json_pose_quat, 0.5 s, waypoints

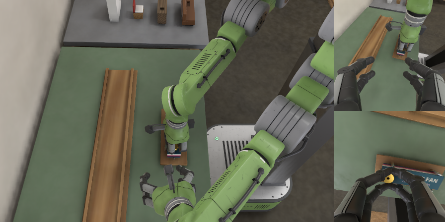R 423 217 66, 0 -1 -100, 19 -98 1, 0, tips 20 -1 141, 18 10 147, -18 3 143, -18 -6 145. L 458 383 201, 17 -69 -70, -97 -24 0, 67, tips 18 42 147, 18 -41 147, -18 -42 147, -18 42 146. Base. Camera 476 651 931, -3 -55 -84, -100 2 3
{"right": {"position": [0.423, 0.217, 0.066], "rotation": [0.003, 0.996, 0.093, 0.001], "gripper": 0.000, "thumb": [0.020, -0.001, 0.141], "index": [0.018, 0.010, 0.147], "middle": [-0.018, 0.003, 0.143], "ring": [-0.018, -0.006, 0.145]}, "left": {"position": [0.458, 0.383, 0.201], "rotation": [0.239, 0.726, -0.570, 0.302], "gripper": 0.067, "thumb": [0.018, 0.042, 0.147], "index": [0.018, -0.041, 0.147], "middle": [-0.018, -0.042, 0.147], "ring": [-0.018, 0.042, 0.146]}, "base": [0.000, 0.000, 0.000]}

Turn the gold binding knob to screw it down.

{"right": {"position": [0.423, 0.219, 0.066], "rotation": [0.003, 0.996, 0.093, 0.000], "gripper": 0.025, "thumb": [0.018, -0.024, 0.149], "index": [0.018, 0.017, 0.147], "middle": [-0.018, 0.017, 0.147], "ring": [-0.018, -0.022, 0.147]}, "left": {"position": [0.458, 0.384, 0.200], "rotation": [0.238, 0.724, -0.573, 0.300], "gripper": 0.068, "index": [0.018, -0.042, 0.147], "middle": [-0.018, -0.041, 0.147], "ring": [-0.018, 0.041, 0.147]}}
